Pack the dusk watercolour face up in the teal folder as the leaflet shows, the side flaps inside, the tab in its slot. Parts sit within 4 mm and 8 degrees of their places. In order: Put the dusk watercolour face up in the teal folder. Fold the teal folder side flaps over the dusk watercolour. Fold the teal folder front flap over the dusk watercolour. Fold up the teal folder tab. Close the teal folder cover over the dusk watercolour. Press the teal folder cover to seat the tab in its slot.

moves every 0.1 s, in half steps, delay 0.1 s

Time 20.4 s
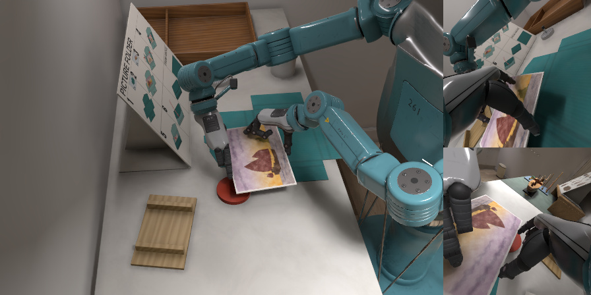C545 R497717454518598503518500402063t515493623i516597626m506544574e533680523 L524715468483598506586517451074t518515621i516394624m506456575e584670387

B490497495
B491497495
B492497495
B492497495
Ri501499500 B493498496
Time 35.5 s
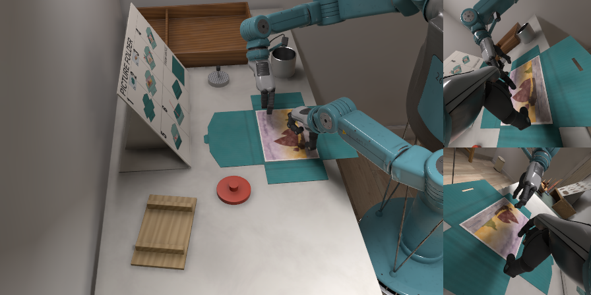C545 R527724516505600496510496401029t516517612i516578615m506544574e577684581 L547724477493599509548512413029t516483613i516422613m506456574e604671395

R525510557t501512495i502490498m500500497 L491512434497534497500t500488494i501510496m500500497
R526508554497500503500t500498500i500502500m500500501 L491512434499534498500t500503500i500498500m500500501
R526508554497498503500t500493499i499506497 L491512434499534498500t500506498i499494498
R523512551497500503500 L491512437497532500500
R515522532 L494520463497522500500
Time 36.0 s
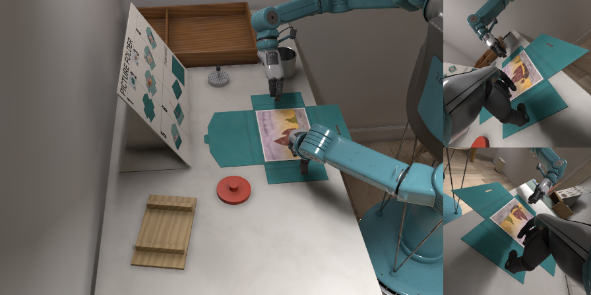C545 R534727530501600493510493401024t516520608i516575609m506543574e587680595 L544727459498599510520510402025t516481609i516425609m506456573e607674393

R505530512 L498530489
R500528500 L498530501
R500524497 L498524501
R500518497 L500518503
R500512497 L500512503
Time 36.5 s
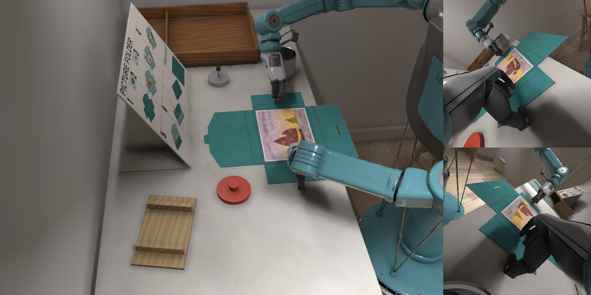C545 R535733534501600492510492401030t516516607i516578608m506543574e590680597 L543733455499600509510509401030t516484607i516422607m506456574e606677396

R500508497 L498508504
R500506494 L500506506
R501506492 L499506508
R501506492 L501506510t500501500
R501506492497498500500 L499506508
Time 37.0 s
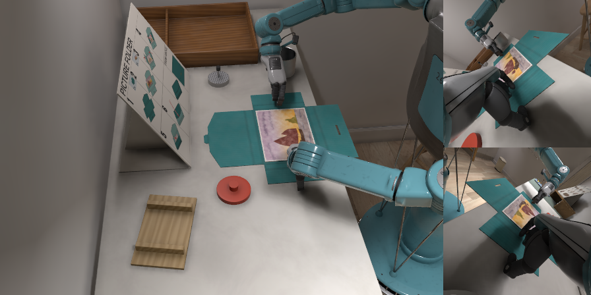C545 R536734533501600492510492401030t516516607i516578608m506543574e590681596 L543734456498600508510508401030t516484607i516422607m506456574e606678397

R501506492 L499508508502500499500
L501508507
R500508494499500498500
Lt500499500
Rt499501500
R500506494 L500508506
R500502494 L500502506
R500496494 L498496507t500498500e496492501
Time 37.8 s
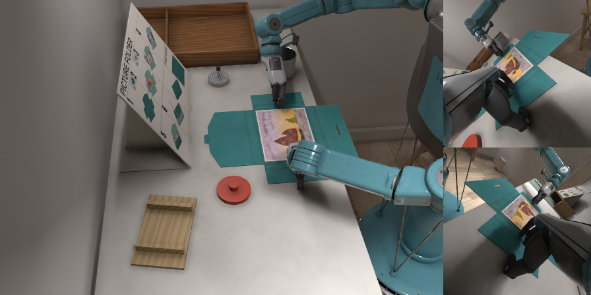C545 R536734533500600492510492401031t516515607i516578608m506543574e590681596 L543734456499600508511508401032t516486607i516422607m506456574e606677398

R500490494 L498490507
R500484494t499502499 L501486507
R500480494 L501482507t499497498
R502480493t499503499 L499478508
R501480489e494488502 L499476514
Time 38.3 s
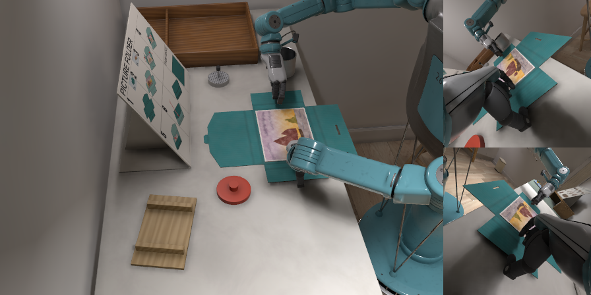C545 R535731533501600492510492401032t516514608i516578608m506543574e590681596 L543732456499600508510508401032t517486608i516422607m506456574e605676397

R501478486t499503498 L499476517t498497498
R501476480t499504498 L500476521
R503478476 L499478527t498496498
R502484472t499504498 L499482533
R502488472 L498486531
